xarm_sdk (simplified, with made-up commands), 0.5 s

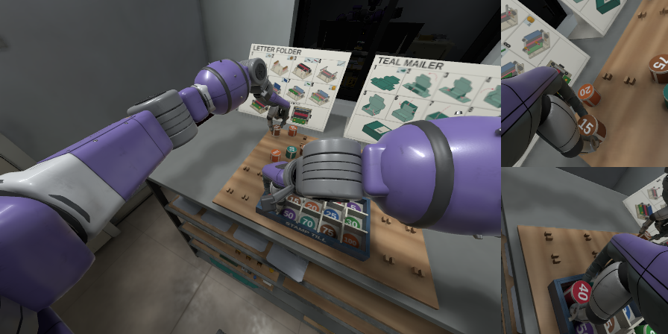R 416 96 53, 0 0 -100, 71 70 0, 20, tips 15 23 124, 15 71 125, 6 45 63, -10 43 56. L 728 198 61, 1 0 -100, -81 59 0, 17, tips 15 -24 124, 15 -67 125, 7 -44 67, -10 -40 60. Base. Camera 178 37 399, 64 32 -70, 45 -89 0
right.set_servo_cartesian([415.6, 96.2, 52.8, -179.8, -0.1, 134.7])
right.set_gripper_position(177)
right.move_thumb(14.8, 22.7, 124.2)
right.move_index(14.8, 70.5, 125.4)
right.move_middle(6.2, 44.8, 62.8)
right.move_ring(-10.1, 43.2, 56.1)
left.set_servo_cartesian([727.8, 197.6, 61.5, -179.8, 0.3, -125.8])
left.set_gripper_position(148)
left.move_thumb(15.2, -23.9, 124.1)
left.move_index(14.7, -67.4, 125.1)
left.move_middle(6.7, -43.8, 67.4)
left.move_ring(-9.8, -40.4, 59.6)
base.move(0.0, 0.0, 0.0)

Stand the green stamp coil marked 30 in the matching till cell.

right.set_servo_cartesian([434.2, 84.8, 79.0, -179.8, -0.2, 137.6])
right.set_gripper_position(260)
right.move_thumb(14.8, 16.7, 124.2)
right.move_index(14.8, 76.9, 125.5)
right.move_middle(6.2, 44.4, 71.2)
right.move_ring(-10.1, 40.3, 64.7)
left.set_servo_cartesian([678.9, 189.8, 98.2, -179.8, 0.1, -119.4])
left.set_gripper_position(19)
left.move_thumb(16.1, -35.6, 121.4)
left.move_index(16.3, -55.7, 122.2)
left.move_middle(6.7, -44.9, 62.9)
left.move_ring(-9.8, -41.4, 56.6)
base.move(0.0, -0.2, 0.0)
